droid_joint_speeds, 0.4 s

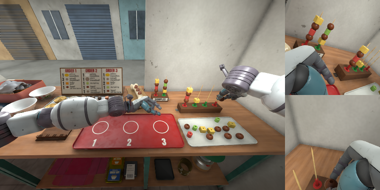R joints 120 62 -87 114 44 -96 137, 790 -386 169, 50 9 -86, 19 -98 0, 7, tips 22 39 153, 23 80 155, 9 54 80. L joints 94 56 -78 121 49 -22 100, 681 -5 107, -7 -89 -44, -100 6 3, 16, tips 21 -32 153, 23 -83 155, 8 -54 92. Torso joints 378. Base. Head 10 34. Camera 241 15 507, 82 14 -56, 17 -98 0

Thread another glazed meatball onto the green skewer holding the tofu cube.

[0.19, -0.23, 0.10, -0.05, 0.19, -0.07, -0.20, 1.00, -0.001, -0.003, 0.001, 0.000, -0.003, -0.003, 0.000, 0.003, -0.003, 0.01, 0.00, 0.00, 0.01, 0.01, -0.01, 0.00, 0.87, 0.000, 0.000, 0.000, 0.000, 0.000, 0.000, 0.000, 0.000, 0.000, -0.005, 0.000, 0.000, 0.000, 0.00, 0.00]
